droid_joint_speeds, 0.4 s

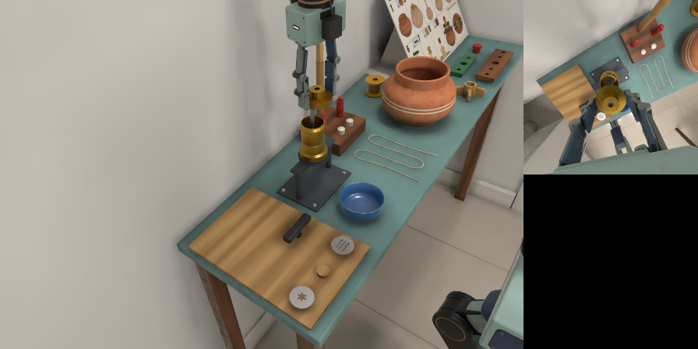R joints 20 23 17 88 -7 71 -169, 534 -65 273, 0 0 -100, -23 -97 0, 61. Torso joints 292. Base. Camera 123 541 724, 52 -52 -67, -77 -63 -11

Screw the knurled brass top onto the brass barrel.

[-0.02, 0.14, -0.01, -0.06, -0.04, -0.07, 0.02, 0.64, 0.000, 0.000, 0.000, 0.000]
